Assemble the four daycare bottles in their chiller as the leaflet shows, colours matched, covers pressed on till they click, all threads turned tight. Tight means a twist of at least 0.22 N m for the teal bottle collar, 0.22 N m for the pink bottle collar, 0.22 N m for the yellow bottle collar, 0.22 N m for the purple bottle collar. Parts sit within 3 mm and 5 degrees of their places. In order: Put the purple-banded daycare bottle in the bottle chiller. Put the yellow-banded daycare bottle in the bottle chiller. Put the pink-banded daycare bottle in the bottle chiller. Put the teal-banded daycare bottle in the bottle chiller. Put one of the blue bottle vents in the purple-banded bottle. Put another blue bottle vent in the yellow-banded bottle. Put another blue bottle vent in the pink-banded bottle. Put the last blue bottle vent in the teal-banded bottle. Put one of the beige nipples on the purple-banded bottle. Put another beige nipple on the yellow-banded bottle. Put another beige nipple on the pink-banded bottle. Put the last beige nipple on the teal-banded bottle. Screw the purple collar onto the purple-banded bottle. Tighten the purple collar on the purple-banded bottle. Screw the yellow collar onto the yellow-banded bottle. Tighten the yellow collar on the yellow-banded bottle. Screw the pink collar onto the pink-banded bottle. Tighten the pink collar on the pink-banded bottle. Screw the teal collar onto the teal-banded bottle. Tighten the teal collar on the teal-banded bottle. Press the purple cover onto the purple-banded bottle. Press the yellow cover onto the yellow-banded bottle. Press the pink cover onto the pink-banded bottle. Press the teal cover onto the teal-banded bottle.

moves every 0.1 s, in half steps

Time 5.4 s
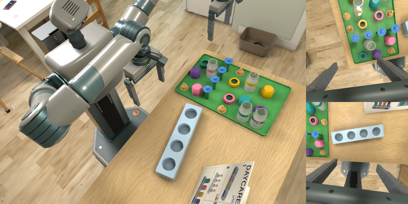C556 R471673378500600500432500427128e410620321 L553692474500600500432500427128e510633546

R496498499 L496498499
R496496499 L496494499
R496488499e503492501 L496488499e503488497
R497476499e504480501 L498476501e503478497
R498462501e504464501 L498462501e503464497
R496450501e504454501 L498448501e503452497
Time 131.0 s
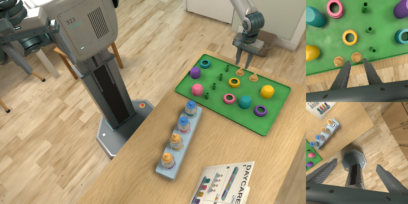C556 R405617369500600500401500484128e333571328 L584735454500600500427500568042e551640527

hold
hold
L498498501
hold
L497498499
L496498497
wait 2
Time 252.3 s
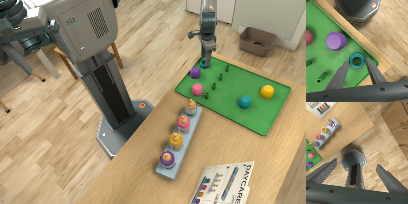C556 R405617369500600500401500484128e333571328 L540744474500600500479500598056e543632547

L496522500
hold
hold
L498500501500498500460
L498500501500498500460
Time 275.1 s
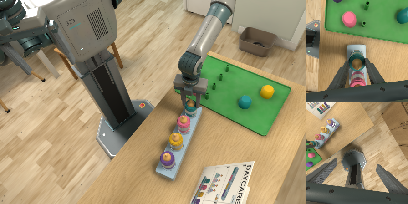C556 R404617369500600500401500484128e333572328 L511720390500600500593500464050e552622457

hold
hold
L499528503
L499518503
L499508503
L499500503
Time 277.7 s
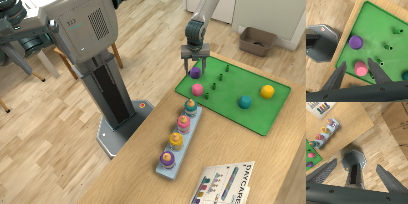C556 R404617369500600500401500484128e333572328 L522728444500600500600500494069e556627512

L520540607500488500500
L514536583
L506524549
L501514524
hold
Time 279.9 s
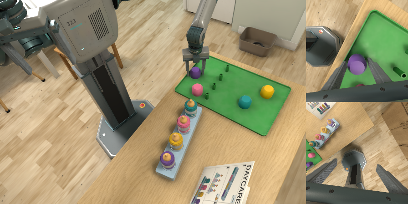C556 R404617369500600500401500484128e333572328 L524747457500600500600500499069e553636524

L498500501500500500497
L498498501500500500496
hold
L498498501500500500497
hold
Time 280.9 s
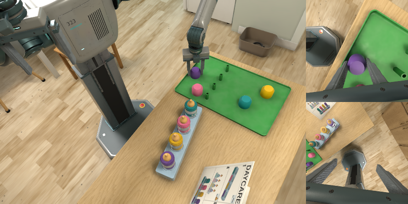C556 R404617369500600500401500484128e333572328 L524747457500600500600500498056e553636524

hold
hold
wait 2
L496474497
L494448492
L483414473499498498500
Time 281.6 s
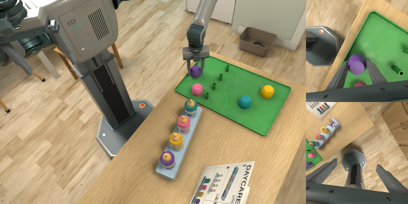C556 R405617369500600500401500484128e333572328 L524742456500600500600500499055e553635525

L470398452500496500500
L458396425500494500500
L449404407
L440420391502496499500
L436432382500496500500e524470340
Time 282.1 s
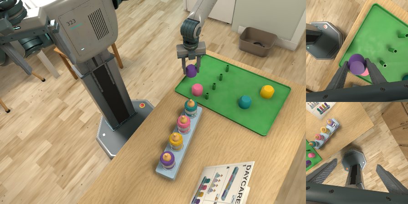C556 R404617369500600500401500484128e333572328 L516724441500600500600500502055e556629513

L433444377500494500500e514474330
Re501500497 L432452375500494500500e503472329
L431460374500494500500e495476331
L429464370
L433466368498494501500
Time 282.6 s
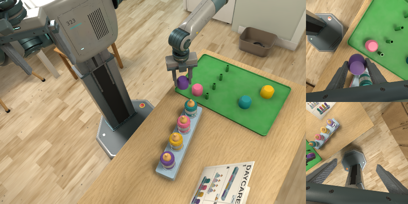C556 R404617369500600500401500484128e333571328 L503716416501600500600499505055e557624479

L435468367
L441468366498494501500
L445468366498494501500
L452468362e445482371
L456468360498494501500
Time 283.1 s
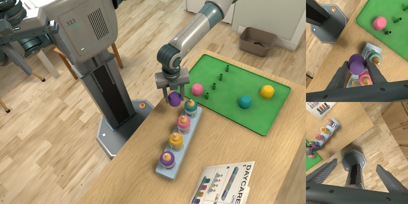C556 R404618369500600500401500484128e333571328 L492710389500600500600500509055e550621451

L460468360
L464466359498494501500
L468468358
L471470359499494498500
L473474358497494499500e423498401
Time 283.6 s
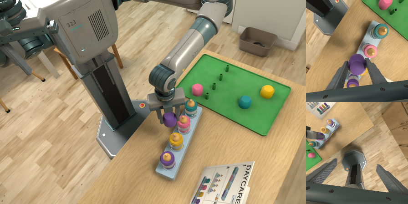C556 R404617368500600500401500484128e333572328 L486704361500600501599500513055e537619429

L472476357497494499500e413498399
L473484358
L473492363
L478508385497498499500
L484518414
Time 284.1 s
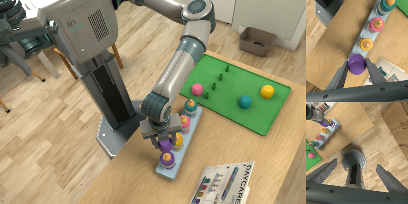C556 R404618368500600500401500484128e333572328 L481702334500600501599500515055e520621411

L493520452
L498514479
hold
hold
hold
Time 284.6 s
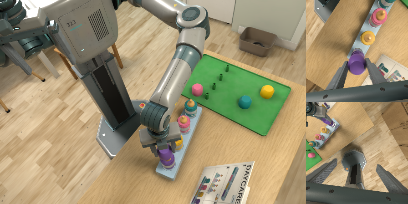C556 R404617369500600500401500484128e333572328 L480705329500600500599500516055e515623406

hold
hold
hold
L503498505
hold
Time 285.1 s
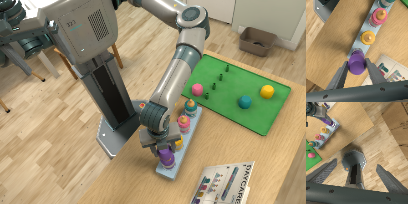C556 R404618368500600500401500484128e333572328 L480705329500600500599500516055e515623406

hold
hold
hold
L502514504
L502530504
L504546503
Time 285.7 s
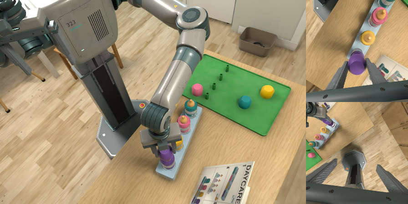C556 R404618368500600500401500484128e333572328 L481708329500600500599500516055e515625407

L503548501e493528495
L503538501
L501524502
L500516504
L500512504
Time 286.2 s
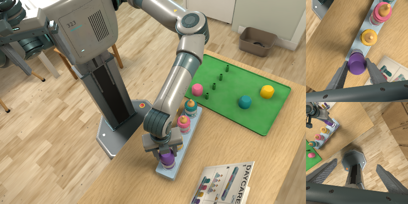C556 R404618368500600500401500484128e333572329 L481714329500600500599500516056e514628406

L500512504500500500496
L501510502500500500509
hold
hold
hold
L500498504
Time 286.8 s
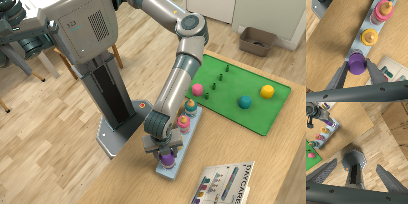C556 R404618368500600500401500484128e333572329 L481716329500600500599500516057e514630406

hold
hold
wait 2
L500498504500500500490
hold
L500500504
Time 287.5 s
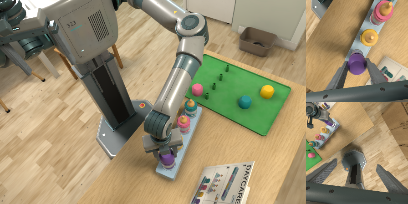C556 R404618368500600500401500484128e333572329 L481716329500600500599500516056e514630406

L501502502
L501510502
L499518503
L499526503
L500532504
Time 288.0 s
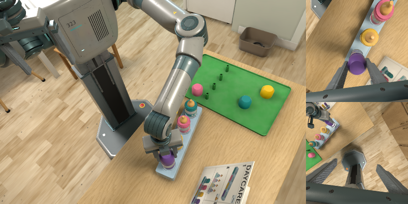C556 R404617369500600500401500484128e333572329 L481717329501600500599499516056e514631406

hold
hold
hold
L500530504
hold
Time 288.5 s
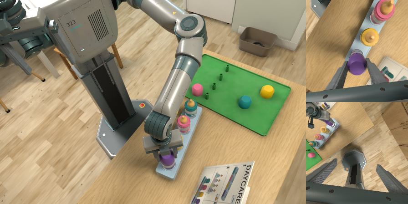C556 R404618369500600500401500484128e333573328 L481718329500600500599500515056e513632406

L500528504
L500526504
L500516504
L500506504
L501494506
L501486506
L501484506
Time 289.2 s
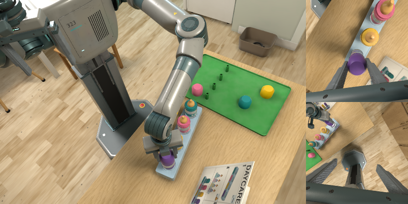C556 R404618368500600500401500484128e333573328 L481718329500600500599500516056e514632406

hold
hold
L498494505
hold
hold
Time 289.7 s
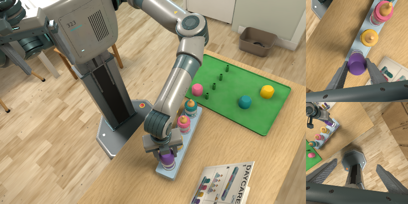C556 R404617369500600500401500484128e333572329 L481716329500600500599500516056e514631406

L501504502
L501510502
hold
L499506503500500500513
hold
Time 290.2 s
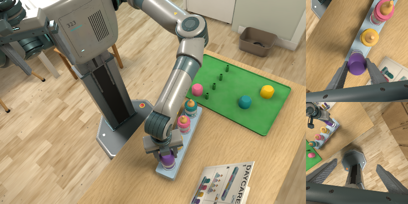C556 R404617368500600500401500484128e333572329 L481718329500600500599500516056e514632406

hold
hold
L502494504
L502472504
L502444504e504466503
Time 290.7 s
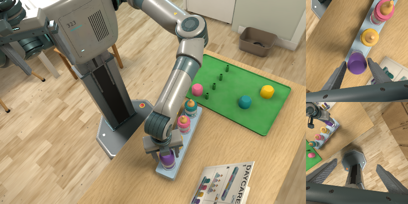C556 R404618368500600500401500484128e333572329 L481717329500600501599500516069e514631406

L503408505498494501500e507444505
L511384512498488501500e512426510
L535392529500482500500e535438531
L566418549500478500500e555452548
L594462568500476500500e576480566
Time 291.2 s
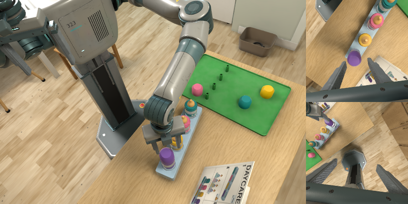C556 R404617368500600500401500484128e333572329 L485699332500600500597500523069e519619410

L612500579500474500500e581494577
L619522584501474502500e582508583
L622532585501474502500
L622532585501476502500
L622534585502476499500
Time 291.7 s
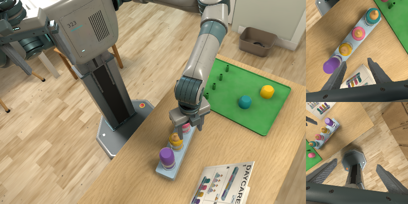C556 R404617368500600500401500484128e333573329 L508702347500600499592500540069e535619427

L622534585502476499500e561520586
L622534585502474499500e556516588
L622534585500474500500e552516590
L622534585500474500500e547516588
L622534585500474500500
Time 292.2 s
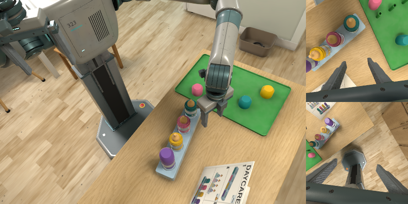C556 R404618369500600500401500484128e333573329 L532709363500600500584500555069e547623446

L622532585500474500500
L622532585500476500500
L622534585500476500500e528522578
L619534584499476498500e524520571
L619534584501474497500e518518565
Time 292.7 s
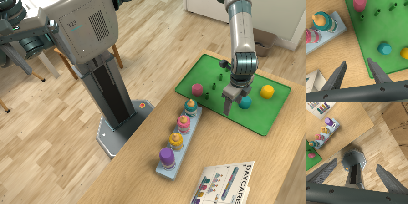C556 R404617369500600500401500484128e333573329 L556715379499600500573501568069e554627463

L619534584501474497500e516520560
L621532583502474499500e511520555
L621532583500474500500e510524549
L621532583500476500500e506524546
L620534586499476498500e507526535
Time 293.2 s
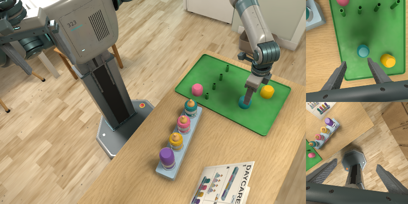C556 R404617369500600500401500484128e333573329 L579722395499600500560500580069e556631474

L619532584499476498500
L618532583499474498500
L613534578499476498500
L594538566501480497500
L570540551
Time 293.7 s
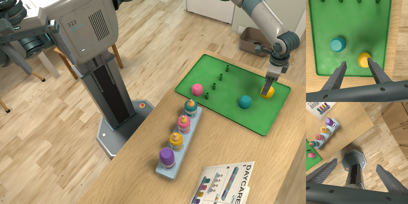C556 R404617369500600500401500484128e333572328 L602730411499600500547501588069e557636479

L541530530
hold
L505504506499498498500
hold
hold
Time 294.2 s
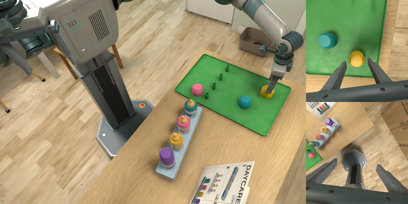C556 R404617369500600500401500484128e333572328 L608734415500600500544500590069e556639479

hold
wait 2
L496496500
L495496498
L495496498
hold
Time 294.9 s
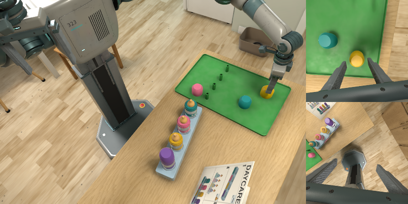C556 R404617369500600500401500484128e333572328 L607734415500600500544500590069e556639479

hold
hold
L498516501
L498534501
L496554502e493532470
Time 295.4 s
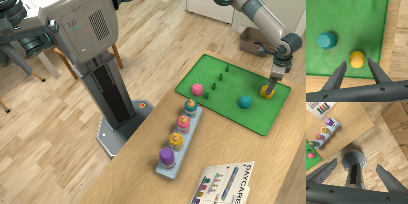C556 R404617369500600500401500484128e333572328 L607737415500600500544500590069e556641478

L498562501e490534469
L498556501
L498544501
L496524502
L496512502
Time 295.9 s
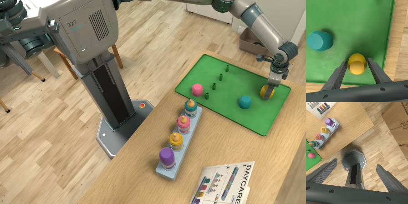C556 R404617369500600500401500484128e333572328 L607746415500600500544500590069e555646475

hold
L498498501500500500497
L497498499500500500496
hold
L496498502500500500497
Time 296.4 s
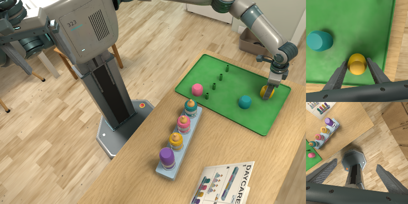C556 R404617369500600500401500484128e333572328 L607747414500600500544500590062e555646474

hold
L497496504500500500497
hold
L498496501500500500497
hold
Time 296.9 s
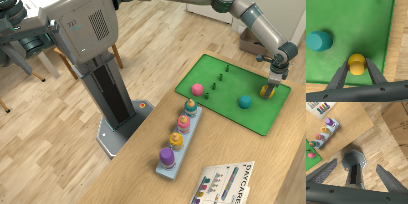C556 R404617369500600500401500484128e333572328 L607747415500600500544500590056e555646474

L497496499500500500497
hold
hold
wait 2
L492472497
L483448493
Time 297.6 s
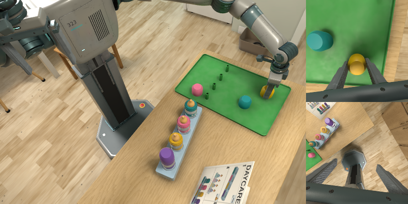C556 R404617369500600500401500484128e333572328 L607746414500600500544500590055e555646474

L457422478
L427412464
L401414448e508440511
L384422439
L375434435
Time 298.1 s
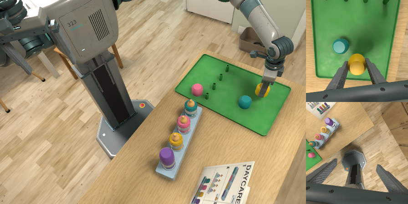C556 R404617369500600500401500484128e333572328 L594731407501600499544500590055e557636479

L372442432
L369450431e497468463
L368452429
L366458430
L368460429
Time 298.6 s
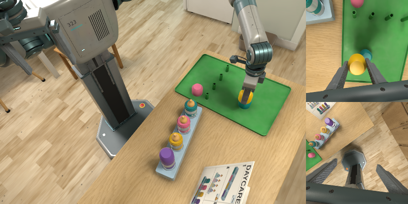C556 R404617369500600500401500484128e333572328 L569721393500600500544500590055e556629474

L366462430
Re502502499 L367464428e481480424
L365464429e478480419
L365466429e472478408
L365466429
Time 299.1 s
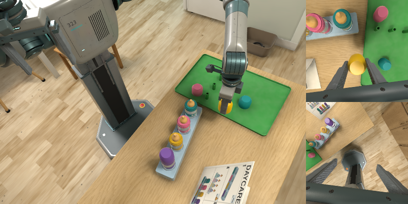C556 R404617369500600500401500484128e333572329 L544715379500600500544500590055e553625461

L365466429
L368468429500500500500
L366468430e452484401
L367468428e445486396
L365470429e439482397
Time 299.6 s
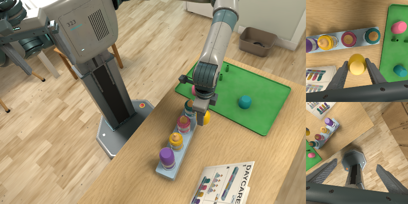C556 R404618369500600500401500484128e333572329 L518709364500600500544500590055e545621443

L368472429
L370474433
L386484442
L408492454
L442498472
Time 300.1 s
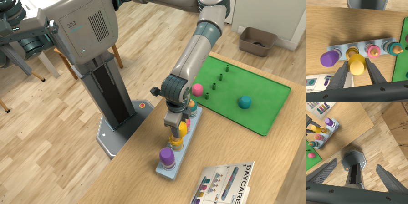C556 R404618368500600500401500484128e333573329 L494705351501600500544500590055e533620425

hold
hold
hold
hold
hold
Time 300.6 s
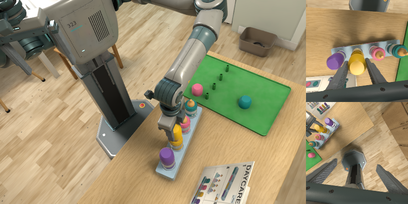C556 R404617369500600500401500484128e333573329 L491705349500600500544500590055e531620422

hold
hold
L502498504
L503498505
hold
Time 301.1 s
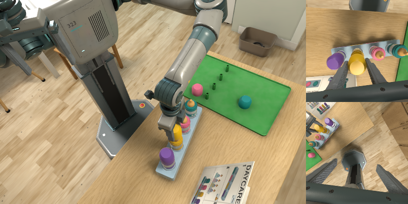C556 R404618368500600500401500484128e333573329 L491705349500600500544500590055e531620422

hold
hold
hold
L500516504e498508496
L500534504e498516496
L501548506
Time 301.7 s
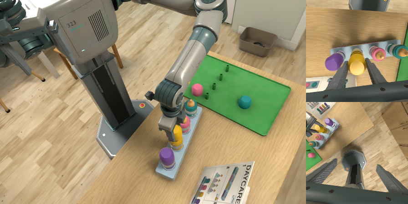C556 R404617368500600500401500484128e333572329 L491708349500600500544500590055e531621422

L502548504
L502538504
L500526504
L499516503
L499512503
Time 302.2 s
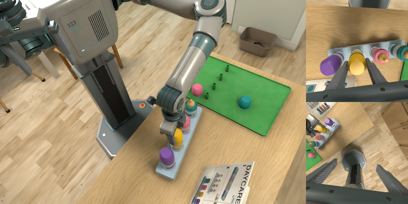C556 R404618368500600500401500484128e333572329 L491714349500600500544500590055e531625422

L499512503500500500496
L500510504500500500509
hold
L502502504
hold
hold
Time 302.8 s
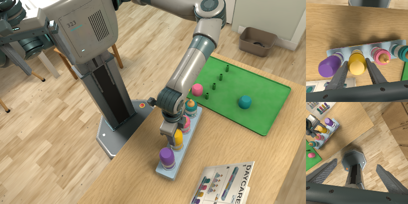C556 R404618368500600500401500484128e333572329 L491716349500600500544500590056e531626421

L499498503
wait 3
L500498504500500500490
hold
L500500504
L501504502
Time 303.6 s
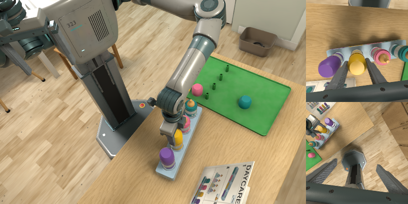C556 R404618368500600500401500484128e333572329 L491716349500600500544500590055e531626421

L501512502
L499520503
L500526504
L500532504
L502534504
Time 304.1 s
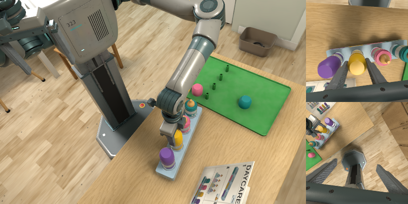C556 R404617369500600500401500484128e333572329 L491718349500600500544500590055e531628421

hold
hold
hold
L502520504
L500508504
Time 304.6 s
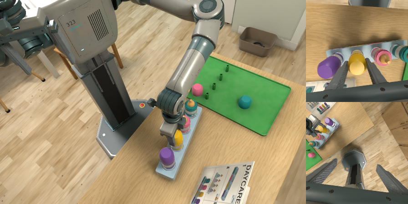C556 R404618369500600500401500484128e333573328 L491718349500600500544500590055e531628421

L500498504
L500488504
L500486504e501488502
Le500490500
hold
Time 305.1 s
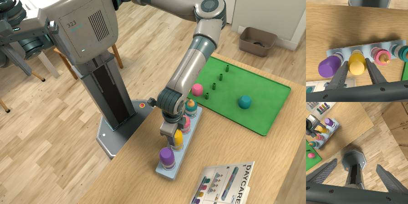C556 R404617368500600500401500484128e333572329 L491716349500600500544500590055e531627421

hold
hold
L501498502
hold
L501504502
